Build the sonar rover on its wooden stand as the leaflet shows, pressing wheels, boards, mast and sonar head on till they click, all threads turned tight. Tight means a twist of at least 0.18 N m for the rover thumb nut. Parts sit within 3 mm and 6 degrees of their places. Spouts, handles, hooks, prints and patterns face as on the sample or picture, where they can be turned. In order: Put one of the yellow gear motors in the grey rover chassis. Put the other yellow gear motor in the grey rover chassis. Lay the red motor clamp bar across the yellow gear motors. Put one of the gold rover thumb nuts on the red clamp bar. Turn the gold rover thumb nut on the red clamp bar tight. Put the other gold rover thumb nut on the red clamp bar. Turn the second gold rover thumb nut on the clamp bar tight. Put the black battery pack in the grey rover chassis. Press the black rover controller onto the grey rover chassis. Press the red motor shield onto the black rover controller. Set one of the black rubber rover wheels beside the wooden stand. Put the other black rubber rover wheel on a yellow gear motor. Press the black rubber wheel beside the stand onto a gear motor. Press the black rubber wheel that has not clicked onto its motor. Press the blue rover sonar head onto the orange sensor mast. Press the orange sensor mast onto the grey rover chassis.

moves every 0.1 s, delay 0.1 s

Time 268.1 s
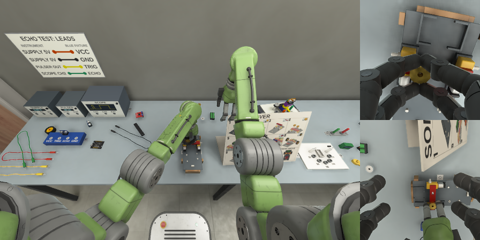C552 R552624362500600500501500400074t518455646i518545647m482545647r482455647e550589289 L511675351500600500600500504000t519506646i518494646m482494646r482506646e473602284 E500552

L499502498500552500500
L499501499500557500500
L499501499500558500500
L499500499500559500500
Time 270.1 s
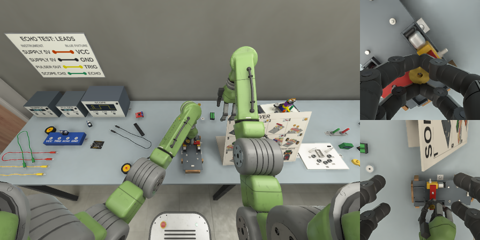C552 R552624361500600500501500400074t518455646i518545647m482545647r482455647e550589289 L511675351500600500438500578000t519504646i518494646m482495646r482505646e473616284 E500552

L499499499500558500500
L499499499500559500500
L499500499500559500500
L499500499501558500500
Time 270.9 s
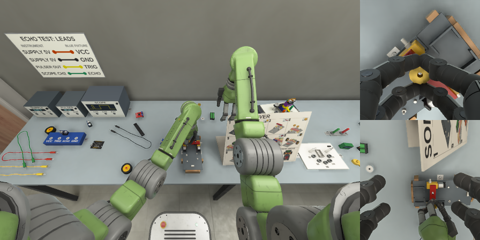C552 R552624362500600500501500400074t518455646i518545647m482545647r482455647e550589289 L511675351500600500582500557000t519504646i518494646m482495646r482505646e473622284 E500552

L499500499500525500500
L499499499500516500500t499489495i500517492m500516492r500483492
L499500499500514500500t499491496i500514494m500513494r500486494
L499500499500513500500r500486493
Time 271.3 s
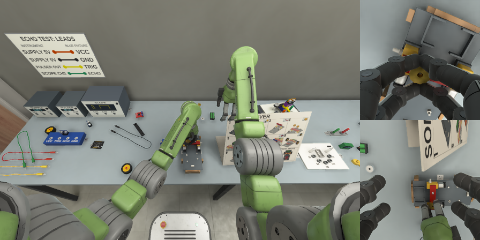C552 R552624362500600500501500400074t518455646i518545647m482545647r482455647e550589289 L511675351500600500595500530000t518505646i518494646m482495646r482506647e473624285 E500552

Li500515493m500514494r500485493
Lt500489495i500517492m500516493r500483492
L499500499500500500500m500516492
Lt500488493i500519490m500518490r500481490
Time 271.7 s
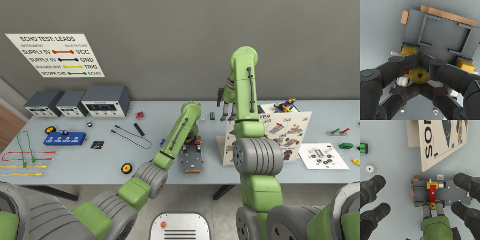C552 R552624361500600500501500400074t518455646i518545647m482545647r482455647e550589289 L511675351500600500597500523000t519505646i518494646m482495646r482506647e474628285 E500552

Lt500490495i500516492m500515492r500484492
Lt500492496i500514494m500512494r500486494
Lt500500498i500504497m500503497r500496496
Lt500513500i500490500m500489500r500510499
Lt500518500i500482500m500481500r500518500
L499499499t500516501i500482501r500517501
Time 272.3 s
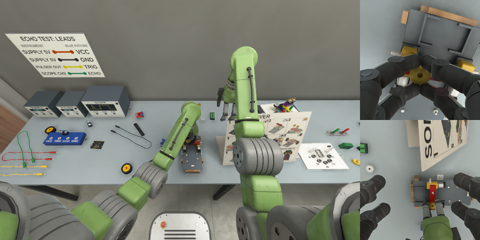C552 R552624362500600500501500400074t518455646i518545647m482545647r482455647e550589289 L511675351500600500597500523006t519512646i518490646m482491645r482510645e474629285 E500552

hold
hold
hold
hold
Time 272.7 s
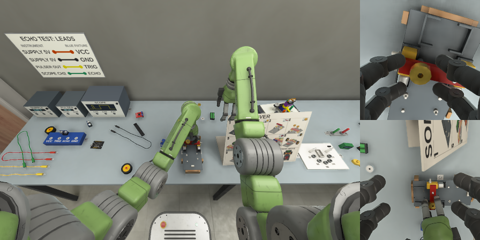C552 R552624361500600500501500400074t518455646i518545647m482545647r482455647e550589289 L511675351500600500597500523033t519524647i518475647m482476646r482524646e474629285 E500552

hold
L499498499500497500500
L499496499500487500500
L499495499500475500500
L498497498500459499500e500501500
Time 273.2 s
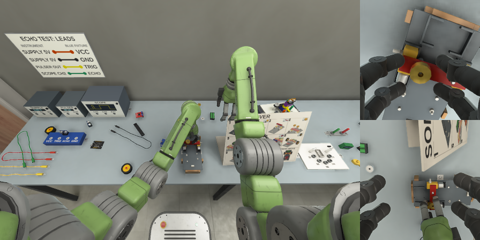C552 R552624361500600500501500400074t518455646i518545647m482545647r482455647e550589289 L511674351500600500592500540033t519524647i518475647m482476646r482524646e474628285 E500552

L498499498500448500500
L497499499500442500500
L497499499500441500500
L497500498500441500500
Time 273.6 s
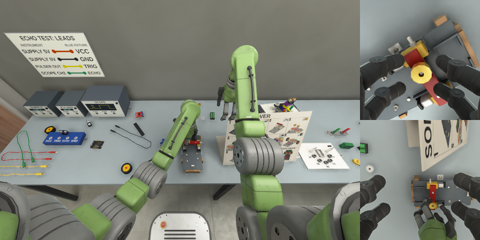C552 R552623361500600500501500400074t518455646i518545647m482545647r482455647e550588289 L510674351500600500537500593033t519524647i518475647m482476646r482524646e473627285 E500552

L498499498500442500500
Re500499502 L498499498500442500500e499498500
L498499498500442500500
L498499499500442500500
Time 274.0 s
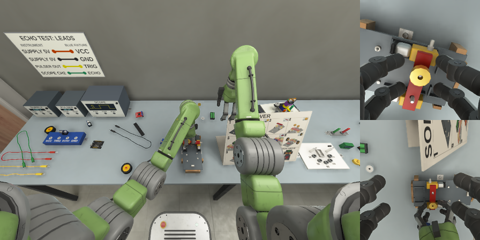C552 R552623362500600500501500400074t518455646i518545647m482545647r482455647e550588289 L509673351500600500457500590033t519524647i518475647m482476646r482524646e473625284 E500552

L498499499500441500500
L497500498500441500500
L497499498500441500500
L497499498500442500500
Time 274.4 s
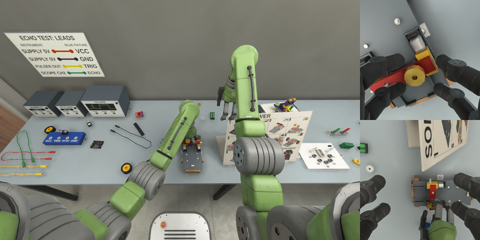C552 R552623361500600500501500400074t518455646i518545647m482545647r482455647e550588289 L508673350500600500404500528033t519524647i518475647m482476646r482524646e472622283 E500552

L497499499500442500500
L498500499500442499500
L498499499500442500500
L498499498500441500500
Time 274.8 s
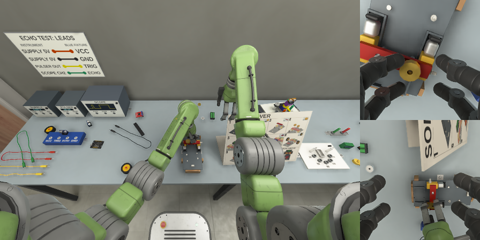C552 R552623361500600500501500400074t518455646i518545647m482545647r482455647e550588289 L508673351500600500414500449033t519524647i518475647m482476646r482524646e471619283 E500552

L498499498500441500500
L497499498500442500500
L497500498500442500500
L498500498500441500500
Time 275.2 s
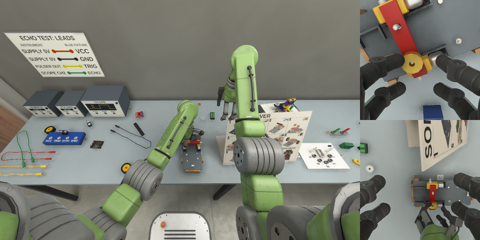C552 R552623362500600500501500400074t518455646i518545647m482545647r482455647e550588289 L507673350500600500480500402033t519524647i518475647m482476646r482524646e471615282 E500552

L498500499501447500500
L498503499501465500500
L499505498500483500500
L500503499
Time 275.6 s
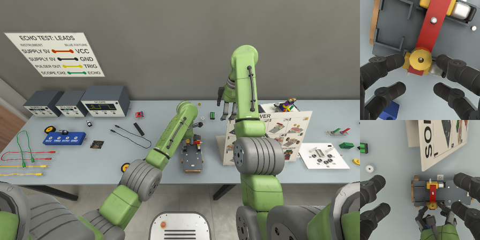C552 R552623362500600500501500400074t518455646i518545647m482545647r482455647e550588289 L506675350500600500533500406033t519524647i518475647m482476646r482524646e470613281 E500552

L500501499
L499500499
hold
Lt500496500i500504500m500503500r500496500
Lt500495500i500505500m500504500r500495500
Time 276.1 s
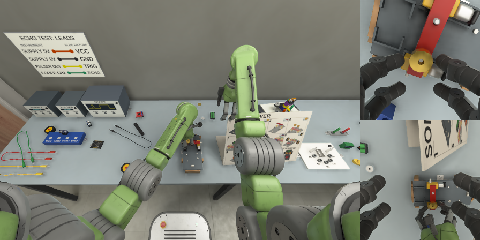C552 R552623361500600500501500400074t518455646i518545647m482545647r482455647e550588289 L506675350500600500534500406033t519524647i518475647m482476646r482524646e470614281 E500552

Lt500495500i500505500
Lt500495500i500505500m500504500r500495500
Lt500500499i500505500m500504500r500495500
Li500505500m500504500r500495500
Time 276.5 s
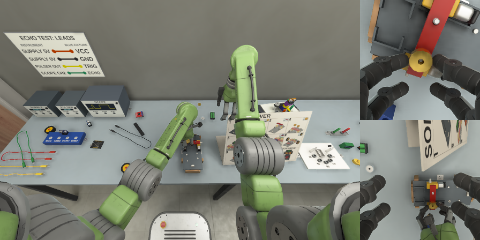C552 R552623362500600500501500400074t518455646i518545647m482545647r482455647e550588289 L507675350500600500533500406023t519520647i518481647m482480646r482519647e470614281 E500552

Lt500500499i500500499m500504500r500495500
Lt499500500i500499499m500504500r500495500
Lm500504500r500495500
Lm500504500r500495500
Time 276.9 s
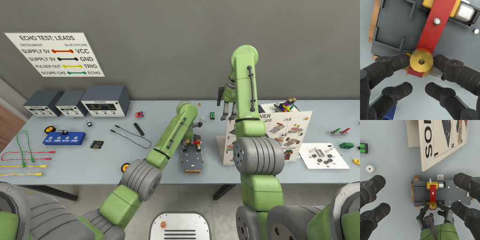C552 R552623361500600500501500400074t518455646i518545647m482545647r482455647e550588289 L506675350500600500533500406025t518521646i518481646m482485646r482513647e470614281 E500552

Lt501500500m500504500r500495500
Lm500504500r500495500
Lm500504500r500495500
Lm500504500
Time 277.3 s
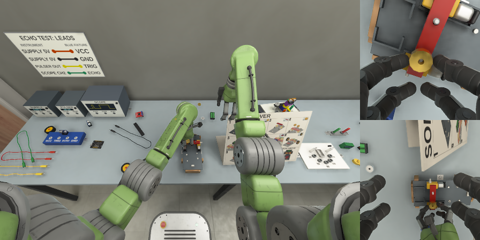C552 R552623362500600500501500400074t518455646i518545647m482545647r482455647e550588289 L506675350500600500533500406025t519521646i518480646m482490646r482507647e470614281 E500552

Lm500504500
Li500499500m500505500
Lt500492498i500511497m500511495r500488494
Lt500479491i500528487m500527483r500471482
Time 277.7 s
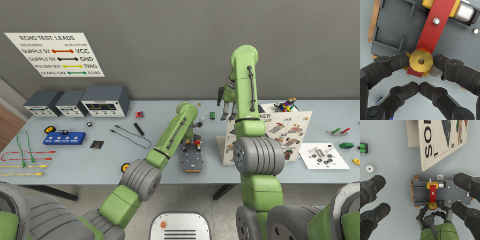C552 R552623362500600500501500400074t518455646i518545647m482545647r482455647e550588289 L506675350500600500533500406023t519520646i518481646m482493647r482505647e470614281 E500552

Lt500469484i500541475m500539469r500458467
Lt500469483i500542473m500540468r500458465
Lr500458465
hold
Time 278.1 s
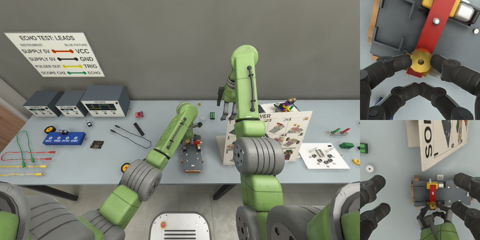C552 R552623361500600500501500400074t518455646i518545647m482545647r482455647e550588289 L506675350500600500533500406018t519518645i518484645m482495645r482504646e470614281 E500552

Lr500458466
L500500499
L499500499500501500500
L499500500500507500500
L499500501500514500500
L499500502500517500500
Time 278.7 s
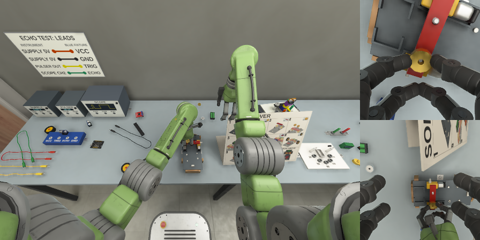C552 R552623362500600500501500400074t518455646i518545647m482545647r482455647e550588289 L506675350500600500527500404018t519517645i518484645m482494645r482503646e471614282 E500552

L499500502500517500500
L499500502500517500500
L499500502500517500500
L499500502500517500500
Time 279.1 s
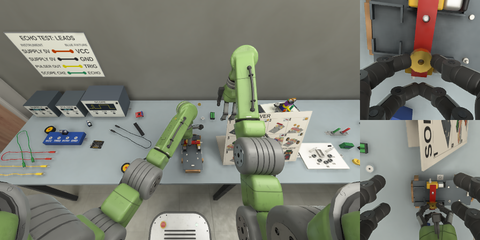C552 R552623362500600500501500400074t518455646i518545647m482545647r482455647e550588289 L506675351500600500506500400017t519517645i518484645m482494645r482503646e471614283 E500552

L499500502500517500500
L500500502501517500500
L500500502501517500500
L500500501500517500500
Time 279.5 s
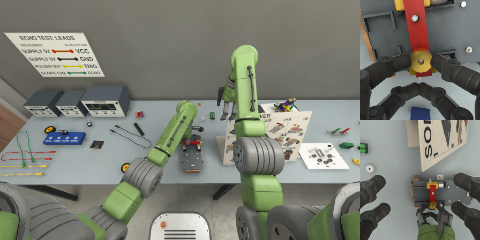C552 R552623362500600500501500400074t518455646i518545647m482545647r482455647e550588289 L506675352500600500481500402017t519517645i518484645m482494645r482503646e471615283 E500552

L500500501500515500500
L500500500500509500500
hold
L499500499500501500500
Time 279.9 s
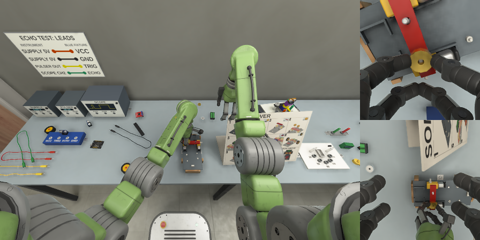C552 R552623362500600500501500400074t518455646i518545647m482545647r482455647e550588289 L507675353500600500462500408017t519517645i518484645m482494645r482503646e471615284 E500552

hold
hold
L499500500500506500500
L500500501500512500500
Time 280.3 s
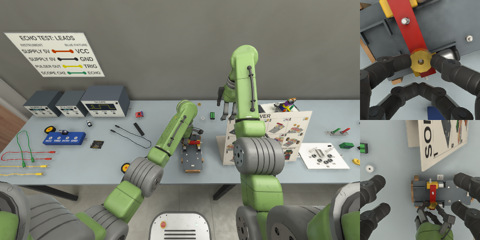C552 R552623362500600500501500400074t518455646i518545647m482545647r482455647e550588289 L507675353500600500461500408017t519517645i518484645m482494645r482503646e471615284 E500552

L500500501500516500500
L500500501500516500500
L500500501500516500500
L501500501500516500500
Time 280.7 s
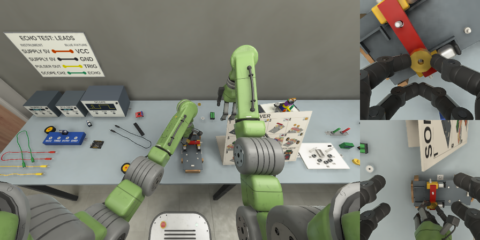C552 R552623362500600500501500400074t518455646i518545647m482545647r482455647e550588289 L507675354500600500442500418017t520517645i518484645m482494645r482503646e472616285 E500552

L501499501501516500500
L501499500501515500500
L500500500500510500500
hold
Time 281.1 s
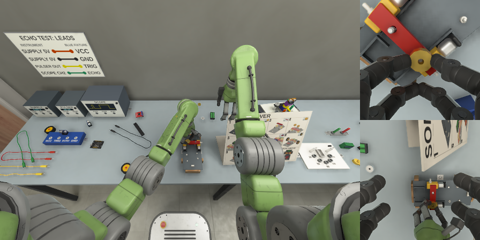C552 R552623361500600500501500400074t518455646i518545647m482545647r482455647e550588289 L508675355500600500426500433017t520517645i518484645m482494645r482503646e472616286 E500552

Li501541474
Lt498471484i501541474
L499500499500501500500i501541474
L500500499500507500500i502541474
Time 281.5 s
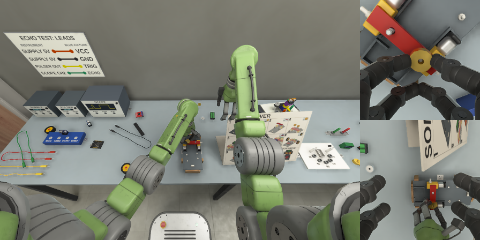C552 R552623361500600500501500400074t518455646i518545647m482545647r482455647e550588289 L508675355500600500425500434017t519517645i518484645m482494645r482503646e472616286 E500552

L501499500500514500500i502541474
L501499500500518500500i501541474
L501500500501517500500i501541474
L500499500501511500500i501541474
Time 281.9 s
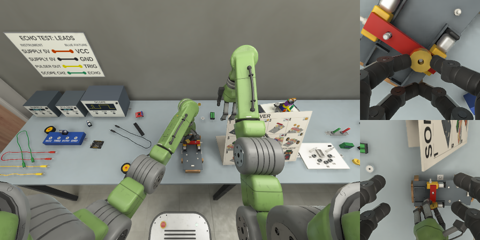C552 R552623361500600500501500400074t518455646i518545647m482545647r482455647e550588289 L508675355500600500416500446017t518517645i518484645m482494645r482503646e473616286 E500552

Li501541474
Li501541474
L499500499i501541474
L499500499500502500500i501541474
L500500499500508500500i501541474
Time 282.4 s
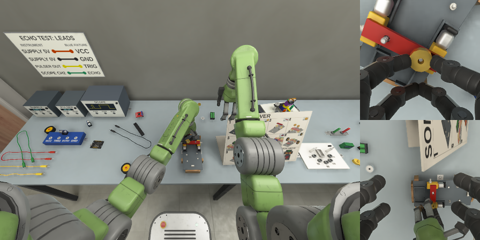C552 R552623361500600500501500400074t518455646i518545647m482545647r482455647e550588289 L509675355500600500411500454017t518517645i518484645m482494645r482503646e473616287 E500552

L501500500500513500500
L502499500500517500500
L501499500500516500500
L501500499500511500500e501503502
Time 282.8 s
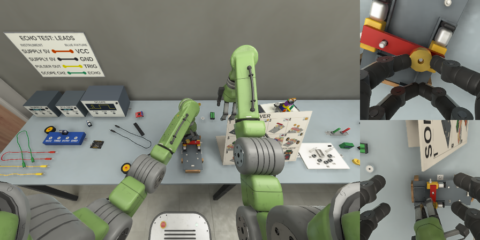C552 R552623361500600500501500400074t518455646i518545647m482545647r482455647e550588289 L509675356500600500404500471017t518517645i518484645m482494645r482503646e473617287 E500552

hold
hold
hold
L500499499500507500500
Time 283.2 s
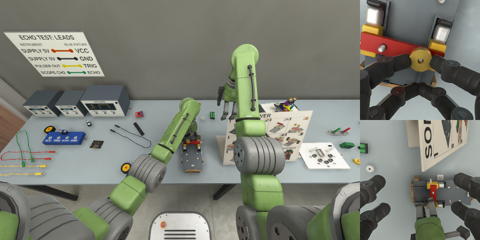C552 R552623361500600500501500400074t518455646i518545647m482545647r482455647e550587289 L510675356500600500403500477017t518517645i518484645m482494645r482503646e473617287 E500552

L501499499500514500500
L501499499500517500500
L501499499500517500500
L500500499501511500500
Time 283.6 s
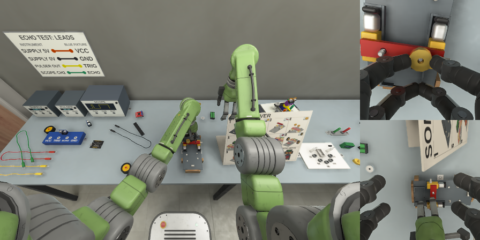C552 R552623361500600500501500400074t518455646i518545647m482545647r482455647e550587289 L510675356500600500400500494017t518517645i518484645m482494645r482503646e474617288 E500552

L499500499501505500500
hold
hold
L500500499500507500500t500471485i500542473
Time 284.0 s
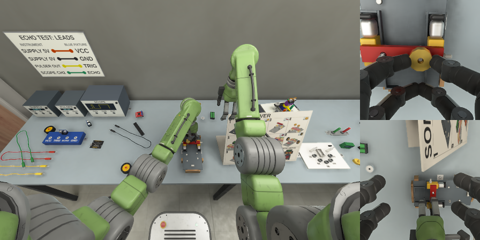C552 R552623361500600500501500400074t518455646i518545647m482545647r482455647e550587289 L511675356500600501400500500017t518517645i518484645m482494645r482503646e474617288 E500552

L501499498500514500500
L501499498500518500500
L501500498500517500500
L500500498500511500500
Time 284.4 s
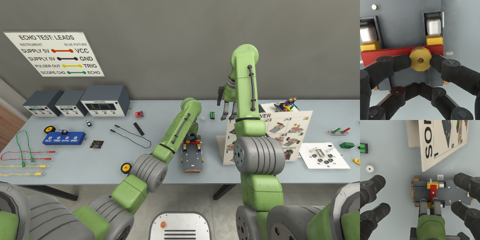C552 R552623361500600500501500400074t518455646i518545647m482545647r482455647e550587289 L512675356500600500402500518017t520517645i518484645m482494645r482503646e474617288 E500552

hold
L498500498500502500500
hold
Lt499478490i500533482m500532479r500466477
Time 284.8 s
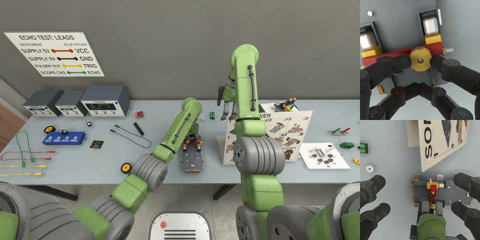C552 R552623361500600500501500400074t518455646i518545647m482545647r482455647e550587289 L512675356500600500403500524017t520517645i518484645m482494645r482503646e475618288 E500552

Lt500492498i500513496m500512495r500487494
Lt500501500i500500501m500499500r500501500
L498500499t500501500i500499500
Lt500502499i500499499m500499499r500501499
Li500499499m500499499r500501499
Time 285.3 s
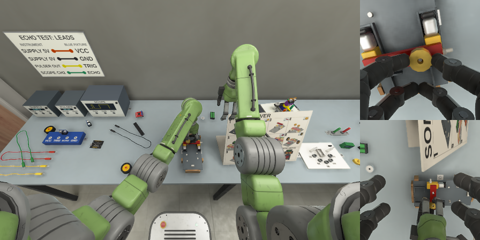C552 R552623361500600500501500400074t518455646i518545647m482545647r482455647e550587289 L512675356500600500403500525022t520519646i518481646m482492646r482506647e475618288 E500552

Lt499506500i500496500m500494500r500506500
Lt499509501i500490500m500484500r500515500
Lt499507501m500484501r500518500
Lt499503501i500495501r500514500
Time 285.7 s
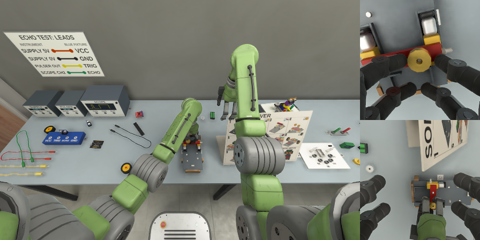C552 R552623361500600500501500400074t518455646i518545647m482545647r482455647e550587289 L512675356500600500403500525036t519526646i518474646m482483646r482515646e475618288 E500552

Lt499499501i500501501
hold
hold
Lm500499500r500501500
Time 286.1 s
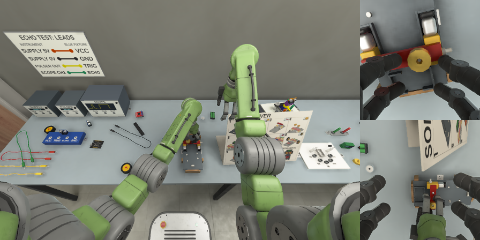C552 R552623361500600500501500400074t518455646i518545647m482545647r482455647e550587289 L512675356500600500403500525037t518526647i518474647m482475646r482526646e475618288 E500552

hold
R498499499 L499498499
R491497504 L499492499
R483495510 L499486499500499500500
R472491518 L494481501501495500500
R464489524 L487480503502489501500
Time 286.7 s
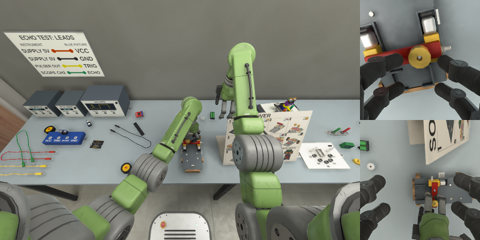C552 R547621365500600500501500400074t518455646i518545647m482545647r482455647e547585294 L512671356500600500403500524037t518526647i518474647m482474646r482526646e474616288 E500552

R461488528 L475481509503483502500
R463488528 L466484515504478502500
R471488523 L459489521505474501500
R481490515 L457495524506473501500
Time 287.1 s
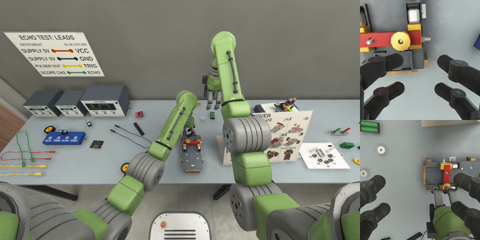C552 R533617376501600499501499400074t518455646i518545647m482545647r482455647e541578305 L501664361497600505400497498037t518526647i518474647m482474646r482526646e470614288 E500552

R491494507 L458498525506472501500
L461500524506472500500
L469500518506478500500
L478500512504486500500
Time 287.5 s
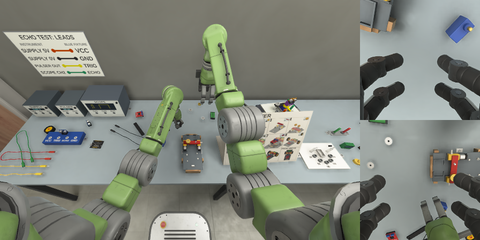C552 R529615379501600500501500400074t518455646i518545647m482545647r482455647e540577306 L484664371494599511409499459037t518526647i518474647m482474646r482526646e465614291 E500552

L489499506502493501500
Le500505503
L500499499501500500500
hold
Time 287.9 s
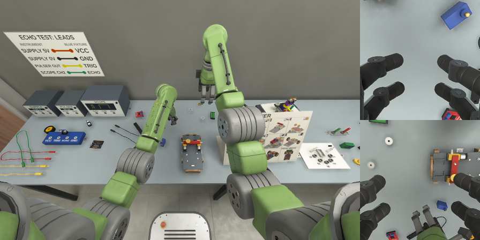C552 R529615379500600500501500400074t518455646i518545647m482545647r482455647e540577306 L480664374492599513413500451037t518526647i518474647m482474646r482526646e464614292 E500552

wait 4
R500499498
hold
hold
hold
B501501497
